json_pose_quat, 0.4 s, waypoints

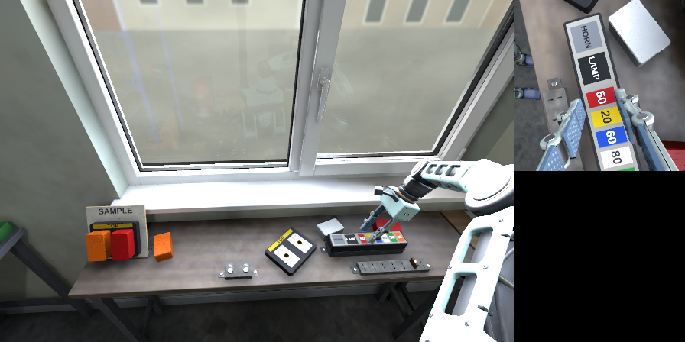R 600 -130 107, -9 33 -94, 96 27 0, 42. Base. Camera 6 154 776, 78 17 -60, 22 -98 0
{"arm": {"position": [0.600, -0.130, 0.107], "rotation": [0.139, -0.596, -0.784, -0.104], "gripper": 0.042}, "base": [0.000, 0.000, 0.000]}

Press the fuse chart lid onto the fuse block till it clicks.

{"arm": {"position": [0.555, -0.120, 0.171], "rotation": [0.138, -0.592, -0.786, -0.110], "gripper": 0.080}}
